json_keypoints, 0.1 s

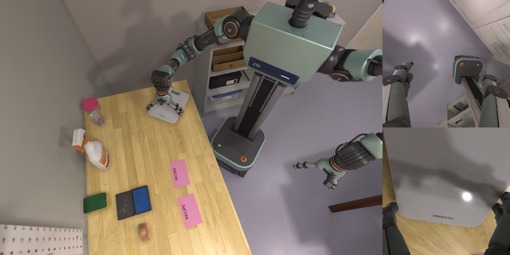R 452 -404 11, 12 5 -99, -43 90 0, 126, tips 0 -94 132, 12 98 131, -12 91 135. L 411 360 109, 0 0 -100, 0 -100 0, 126, tips 0 75 145, 12 -74 147, -12 -74 147. Camera 882 46 907, -42 -26 -87, -55 84 1
{"right": {"points": [437.5, -410.1, 130.4, 483.9, -469.5, 11.8, 421.0, -337.7, 11.1], "thumb": [0.0, -94.2, 132.1], "index": [11.5, 98.4, 131.4], "middle": [-11.5, 91.0, 135.2]}, "left": {"points": [411.5, 360.3, 229.1, 411.2, 287.4, 109.0, 411.3, 433.5, 109.2], "thumb": [0.0, 75.2, 145.4], "index": [11.5, -74.1, 146.5], "middle": [-11.5, -74.1, 146.5]}}

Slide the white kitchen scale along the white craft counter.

{"right": {"points": [434.4, -404.8, 128.4, 488.5, -457.1, 9.7, 407.9, -335.3, 9.2], "thumb": [0.0, -69.4, 143.7], "index": [11.5, 90.9, 136.9], "middle": [-11.5, 75.1, 142.8]}, "left": {"points": [411.3, 360.6, 229.0, 411.1, 287.6, 109.0, 411.2, 433.7, 109.1]}}
